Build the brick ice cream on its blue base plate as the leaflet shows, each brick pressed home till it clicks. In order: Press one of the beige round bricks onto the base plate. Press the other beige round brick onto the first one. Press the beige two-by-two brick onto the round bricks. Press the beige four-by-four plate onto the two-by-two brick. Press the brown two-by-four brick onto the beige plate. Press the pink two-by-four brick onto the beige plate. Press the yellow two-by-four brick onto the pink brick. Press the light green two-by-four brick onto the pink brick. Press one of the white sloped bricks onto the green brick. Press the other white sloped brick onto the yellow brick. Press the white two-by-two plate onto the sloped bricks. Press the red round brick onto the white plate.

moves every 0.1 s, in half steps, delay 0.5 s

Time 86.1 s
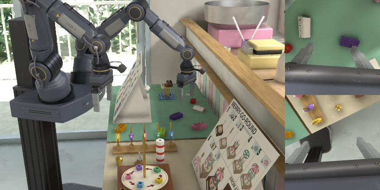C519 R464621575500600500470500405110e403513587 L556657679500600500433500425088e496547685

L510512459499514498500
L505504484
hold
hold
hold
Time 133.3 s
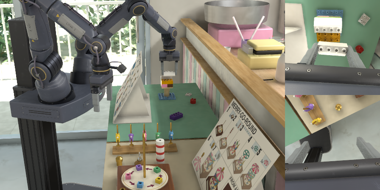C519 R464621576500600500470500405110e403513586 L536643744500600499600500500063e495539695

L499504498498500501500
L499510498
L500516500
L499520502
L499520502
L497516503
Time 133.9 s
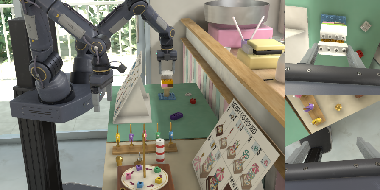C519 R464621576500600500470500405110e404513586 L534643747500600500600500504063e494539697

L497512505
L499510502
L500510500
L498510499
L498512501
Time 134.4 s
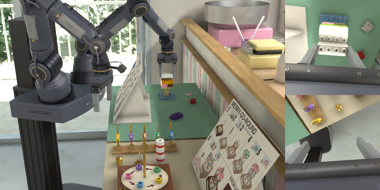C519 R464621576500600500470500405110e403513586 L534647747500600499600500504063e496541698

L496516499
L496520499
L496524499
L496526499
L494528500
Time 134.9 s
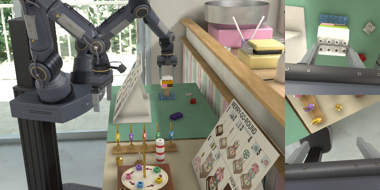C519 R464621575500600500470500405110e403513586 L534650747500600500600500504063e498542699

hold
hold
L496512501
L496498501e500502494
L496494501
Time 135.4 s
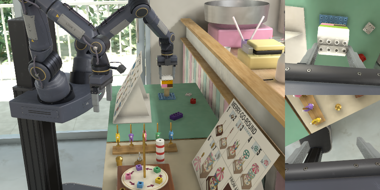C519 R463622575500600500470500405110e404513586 L534650747500600500600500504063e498543699

hold
L496500501
L498506501
L498510501
L498510501
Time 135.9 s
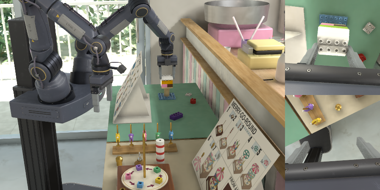C519 R464622575500600500469500405110e404514586 L534650747500600499600500504063e498543698

hold
hold
L496516499
L496522499
L496526499
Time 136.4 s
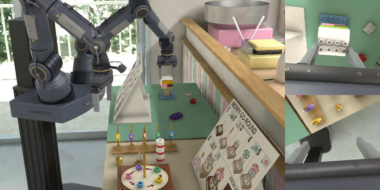C519 R464621575500600500470500405110e403513586 L534650747500600500600500504063e498543698

L496526499
hold
L496524499499502502500
hold
hold
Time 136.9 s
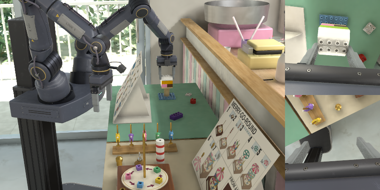C519 R463622575500600500470500405110e404513586 L534651747501600500600499504063e498543698

hold
L496512501500500500500
L498502501500500500510
L499500502
hold
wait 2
